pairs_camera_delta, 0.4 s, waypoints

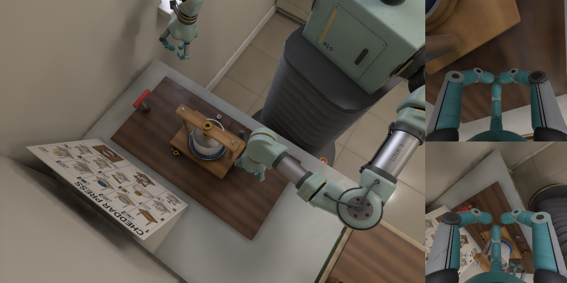R -119 -305 1001, -28 39 88, 96 19 22, 17, tips 0 -17 132, 14 9 132, -14 8 133. L 136 90 1037, 0 34 94, 55 -78 29, 10, tips 0 13 132, 11 -6 132, -12 -6 132. Base. Camera 1031, 0 -35 -94

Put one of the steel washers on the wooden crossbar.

R: position x=+0 y=+0 z=-1 grip=+1 thumb thumb_x=+0 thumb_y=+0 thumb_z=+0 index index_x=-1 index_y=+0 index_z=+0 middle middle_x=+0 middle_y=+1 middle_z=+0 | L: position x=+10 y=-29 z=-107 rotation rx=-0.5 ry=+0.2 rz=-0.7 grip=-10 thumb thumb_x=+0 thumb_y=-3 thumb_z=-2 index index_x=-4 index_y=+3 index_z=-2 middle middle_x=+4 middle_y=+2 middle_z=-3 | base forward=+0 left=+0 turn_left=+0.0
